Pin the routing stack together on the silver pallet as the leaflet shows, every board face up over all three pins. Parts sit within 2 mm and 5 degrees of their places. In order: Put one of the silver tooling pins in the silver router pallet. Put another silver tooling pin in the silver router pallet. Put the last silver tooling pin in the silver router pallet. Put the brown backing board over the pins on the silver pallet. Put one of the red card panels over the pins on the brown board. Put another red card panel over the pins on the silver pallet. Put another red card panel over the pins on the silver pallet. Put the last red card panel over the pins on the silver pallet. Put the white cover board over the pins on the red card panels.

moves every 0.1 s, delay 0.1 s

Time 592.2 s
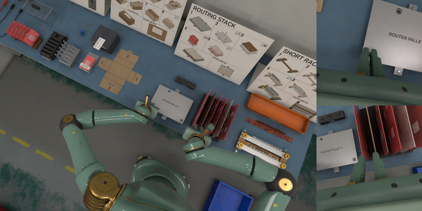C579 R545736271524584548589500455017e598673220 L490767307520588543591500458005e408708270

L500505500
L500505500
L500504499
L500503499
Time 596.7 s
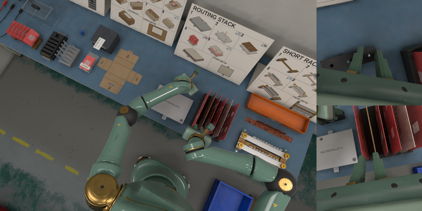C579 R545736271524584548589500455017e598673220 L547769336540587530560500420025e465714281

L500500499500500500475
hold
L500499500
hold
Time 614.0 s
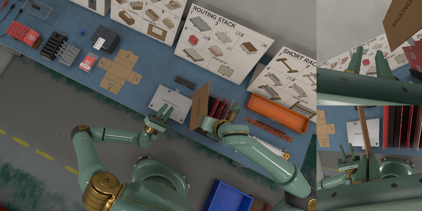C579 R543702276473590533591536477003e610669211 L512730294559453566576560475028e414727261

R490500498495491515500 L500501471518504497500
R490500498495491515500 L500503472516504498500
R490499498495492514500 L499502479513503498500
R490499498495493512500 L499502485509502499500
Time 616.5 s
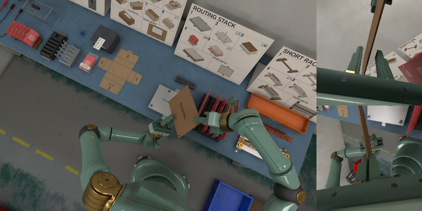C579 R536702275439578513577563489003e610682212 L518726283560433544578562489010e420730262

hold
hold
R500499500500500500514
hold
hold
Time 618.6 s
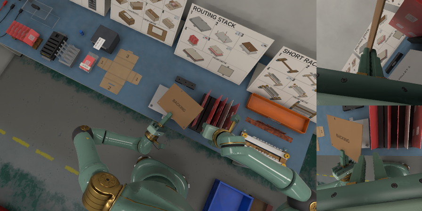C579 R548715270492591541593522469017e613671208 L514743291563477574536593499002e414727260

R494529501506509485500 L495515506496491514500
R494528501505509485500 L494515506496490514500
R495529501505508487500 L494516506496490515500
R496527500504506490500 L495516506496490515500
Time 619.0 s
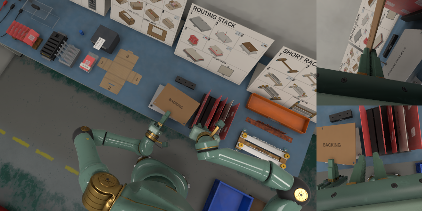C579 R546727271516587547591505459017e603671217 L512750294555494583515599497002e414729259

R498525499502504493500 L495516506496491514500
R499519499501502496500 L496517505497492511500
R499512500 L497519503498495508500
R500505500 L498518501499497505500
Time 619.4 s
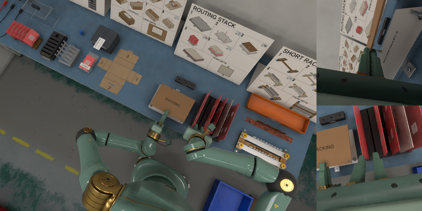C579 R545736271524584548589500455017e598674220 L510757296545506589499600493002e417732258

R500501499 L499514500
R500500499 L499508499
hold
hold
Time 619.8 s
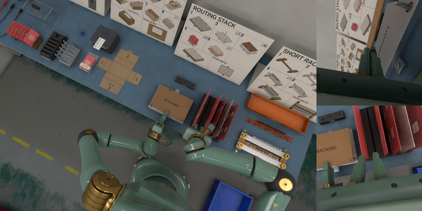C579 R545736271524584548590500455017e598674220 L510762296544508589497600493002e418733257

hold
L500501500
L500503501502499499500
L499504501
L499504501502499500500
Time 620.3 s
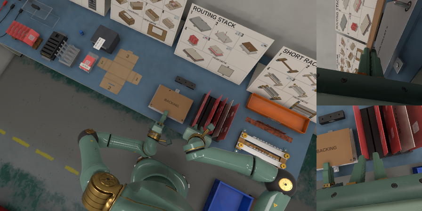C579 R545736271524584548590500455017e598674220 L510763297544506590498600494002e419734257

L499505501501499500500
L500505500
L500504499
L500504499
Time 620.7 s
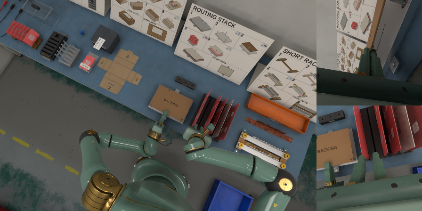C579 R545736271524584548590500455017e599674220 L510765297543505590498600495002e419735256

L500504500
L500504500
L500505499
L500505499
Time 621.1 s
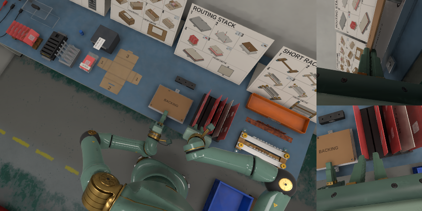C579 R545736271524584548590500455017e599674220 L510767297543505590498600495002e420736255

L500505499
L500505500
hold
L499501499
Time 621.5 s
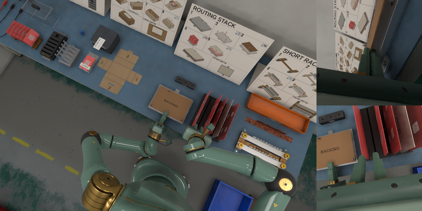C579 R545736271524584548590500455017e599674220 L510769297543505590498600495002e421736255

hold
hold
L499498500
L499498500500500500514
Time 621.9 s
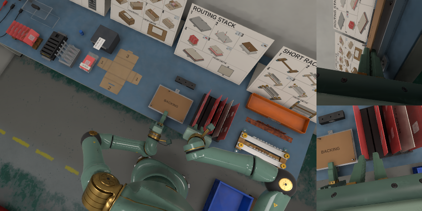C579 R546736271524584548590500455017e599674220 L510769297543505590498600495002e420736255

L500498499500500500506
hold
hold
L500499500
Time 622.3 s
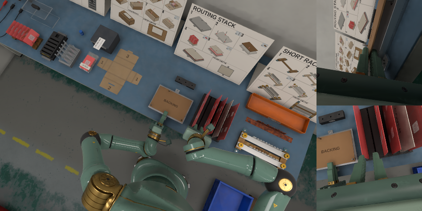C579 R545736271524584548590500455017e598674220 L509769297543505590498600495006e420736255

L499499498
L498499495e499499501
L496498490e497499499
L494497487e495500496
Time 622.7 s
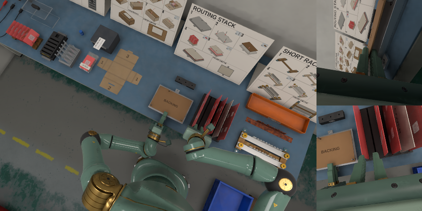C579 R546736271524584548590500455017e599674220 L509768295543505590498600495006e420736255

L494498487e495501495
L495498489
L497498494
hold
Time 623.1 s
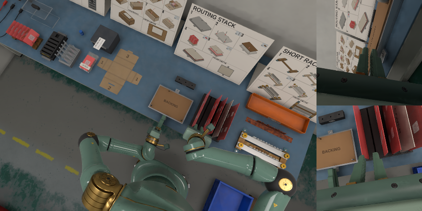C579 R545736271524584548590500455017e599674220 L507768291543506590498600495006e418736253

hold
L500500500
R499500500
R497502503501500500500
R494506506
R494512510502500499500
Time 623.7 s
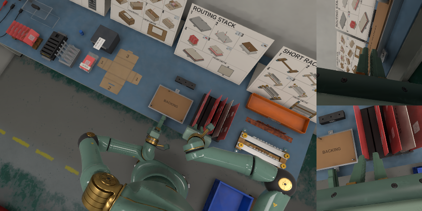C579 R545737272524584549589500455017e597675221 L507768291543505590498600495006e418736253

R496517514
R500520514
R503519512
R504513508
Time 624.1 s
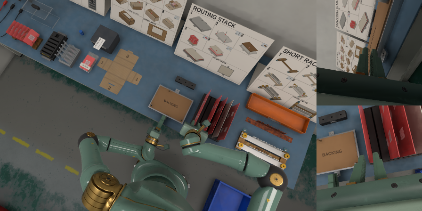C579 R544744278525583549589500455017e594682222 L507768291543505590498600495006e418736253

R503507504
R501503502
R500501500
hold
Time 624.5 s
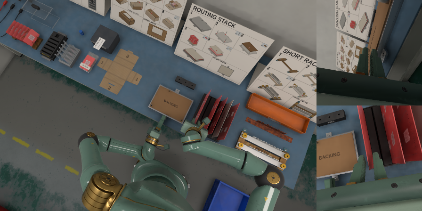C579 R545747280525583550589500455017e595684222 L507768291543505590498600495006e418736253

R500499499500500500483
hold
hold
hold
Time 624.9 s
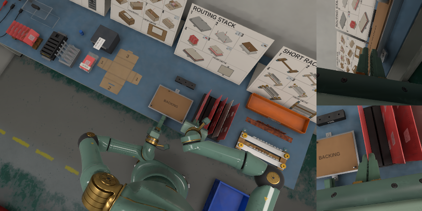C579 R545747280525583550589500455001e595683222 L507768291543505590498600495006e418736253

hold
R500496500
R499491500
R499481500
R500471500
R500460500 L500497499500501498500
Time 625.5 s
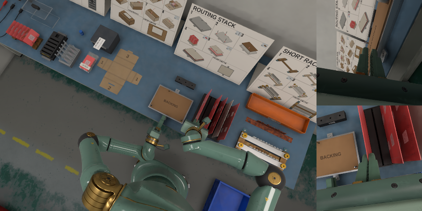C579 R545742280525583549589500455001e595679222 L507768291543505590498600495006e418736253

R500452500 L501494498501503495521
R500448500 L503488496502506492500
R500448500 L504484495503508489500
R499454500500499502500 L504481494504509486500
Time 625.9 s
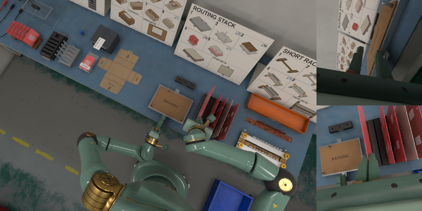C579 R545723280524583550590500456001e596665220 L507764290548500587506600497027e416734254

R498463500499497505500 L503480494504510485500
R497476499497495508500 L504479494504511485500
R496486498496493511500 L504479494504511485500
R495493498495492513500 L503479493504511484500
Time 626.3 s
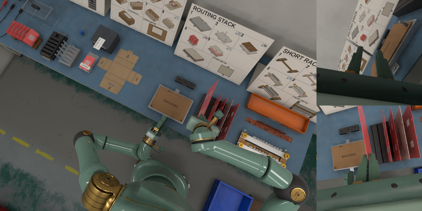C579 R544709279515587548592507460001e600662217 L509756287559484579527596499027e413731256

R495495497495492514500 L503479493504510484500
R494496497495492514500 L503479494504510485500
R494496497495491514500 L503478493505510485500
R494496497495491515500 L502479493505511485500
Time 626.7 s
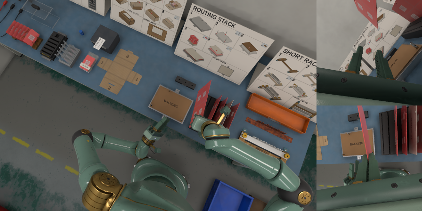C579 R541707278491590542593523471001e606669214 L510747285565466568548588499027e413730257

R494495496494491515500 L502479493504511484500
R494494496494492514500 L502478493504510484500e505499506
R494494496495492514500 L501478493504510485500
R494495496495492514500 L501480494504510485500
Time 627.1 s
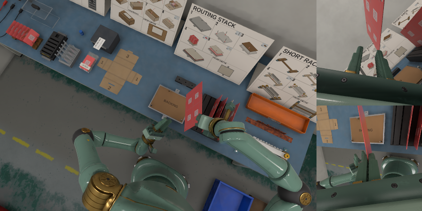C579 R539705277467589531589540480001e609676212 L511738282564448556566575494027e414729259

R494494496495491515500 L501482494504509486500
R494494496495492514500 L501486495503507490500
R495495497495493512500 L500490496502505493500
R496496497497494509500
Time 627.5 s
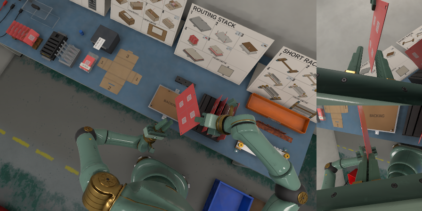C579 R536703276446582519581557486001e609682212 L511732280561435546576563489027e416730260

R497497498498496506500 L500498499
R499498499499498503500
hold
hold
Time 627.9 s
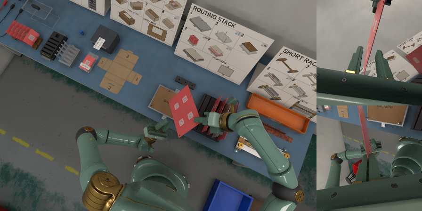C579 R536702275439578514577563489001e609683212 L512731279560433545578562488027e417730260

hold
hold
hold
R500499498
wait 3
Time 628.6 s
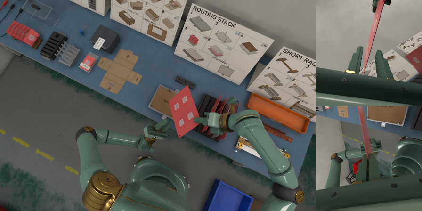C579 R536702275439578514577562489001e609683212 L512731279560433545578562488027e417730260

L502498500
L505496501501500500500
L508493502
L510491504501500500500
L510490505
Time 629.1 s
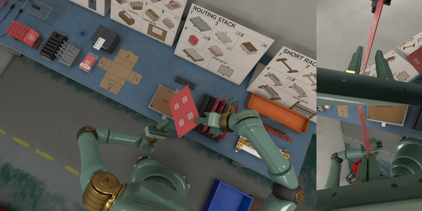C579 R536702275439578514577562489001e609683212 L514729280560433544578562489027e419730261

L509491504
L507493503
L504495502
hold
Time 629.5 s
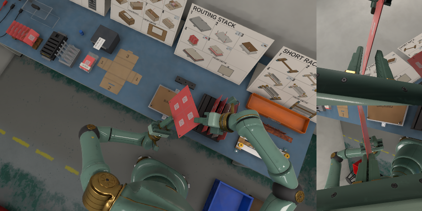C579 R536702275439578514577562489001e609683212 L518726282560433544578562489027e420730262

L500499500
hold
L500500500501500500473
hold
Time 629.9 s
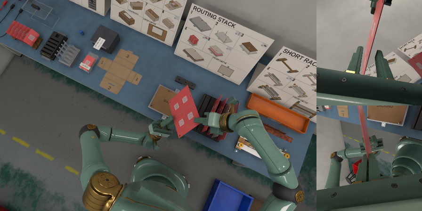C579 R536702275439578514577562489001e609683212 L518726282560433544578562489027e420730262

hold
hold
R499500500500500500516 L500499499
hold
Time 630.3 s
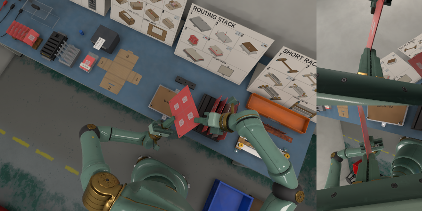C579 R536702275439578514577562489015e609683212 L518726282560433543578562489001e420730262

hold
R500499499
R502497498
R506492498
R511487497500501499500 L499501501499499501500
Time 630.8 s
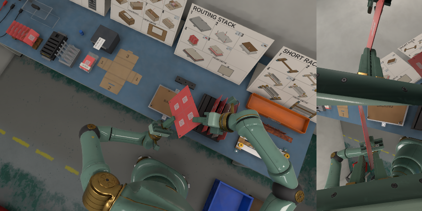C579 R536701275439578514577562489017e610683212 L518726282560433543578562490001e420730262

R517484495501502497500 L499504502499497504500
R519489493503504494500 L499508503498495508500
R519497492504506490500 L498512505497493512500
R518506492504508488500 L497515507496491514500
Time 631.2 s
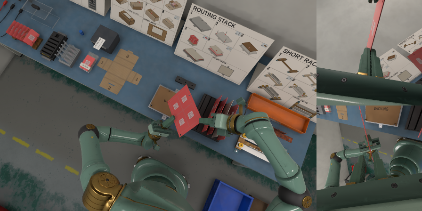C579 R543697273445581519581558487017e614678207 L517728283563439548573568492001e418729262

R517510492505509486500 L496516507496490514500
R513516493505509485500 L497516507496490514500
R508520496505509484500 L497515508496490515500
R502524499505509484500 L496515508496490515500
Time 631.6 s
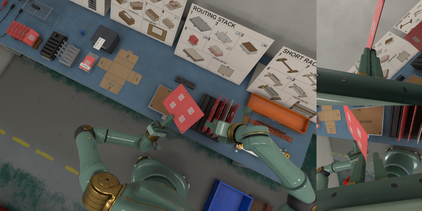C579 R549702270465589531589542480017e617675204 L516735287566456561558582497001e415728261

R497527501506509485500 L495516507496490515500e497497500
R495528501506509485500 L495516507496490515500
R494529501505509485500 L496515507496491515500
R494529501505509485500 L495516507496491515500
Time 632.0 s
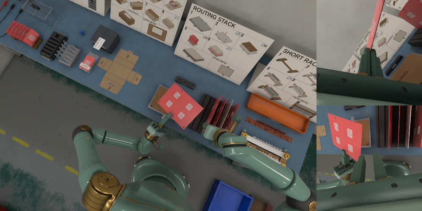C579 R548714270490591541592523470017e612673209 L514742290564474572538592499001e414727261

R494529502506509485500 L495516507496490514500
R495529501506508485500 L495516507496490514500
R495529500505507487500 L495515507496490515500
R496528500503506490500 L494516506496490515500
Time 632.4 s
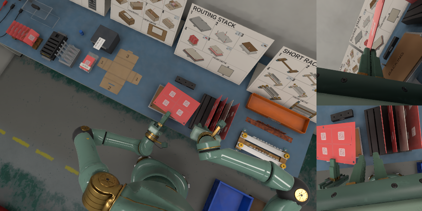C579 R546726271515587547591506460017e603673217 L512749293557492582518598497001e415729260

R498524500502504494500 L494516506497491514500
R499518499 L495517505497493511500
R500510499 L497519504498494508500
R500504500 L499518502499496504500
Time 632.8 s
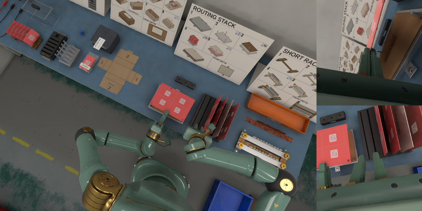C579 R545736271523584548589501455017e599676220 L510756296546506588500600493001e417732258

R500501499500500499500 L499514500
L500508499500500500500
R499499499500500500500
hold
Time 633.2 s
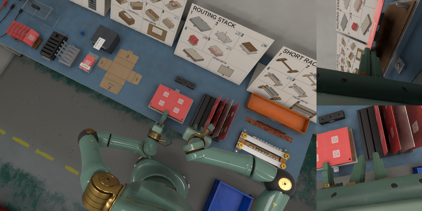C579 R545736271524584548589500455017e599676220 L510762296544507589498600493001e418733257

hold
hold
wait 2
L500501499501500500500
L500504499502500500500
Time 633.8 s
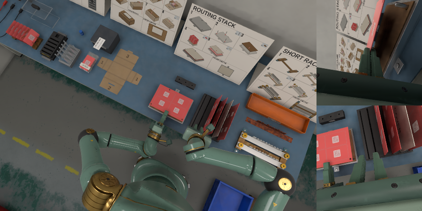C579 R545736271524584548589500455017e599676220 L510762296544507589498600493001e418733257

L500505499502500500500
L500505499502500499500
L500505499
L500504499
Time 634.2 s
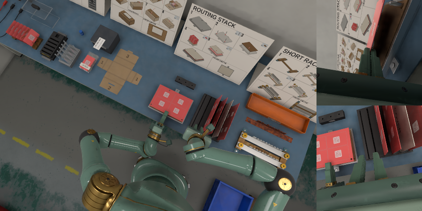C579 R545736271524584548589500455017e599676220 L510764296544505590498600496001e419735256

L500503499
L500504499
L500505500
R500500500 L500505500
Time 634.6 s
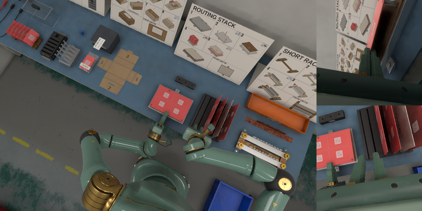C579 R545736271524584548589500455017e599676220 L510766296544505590498600495001e420735256

L500505500
L500505500500499500500
hold
hold
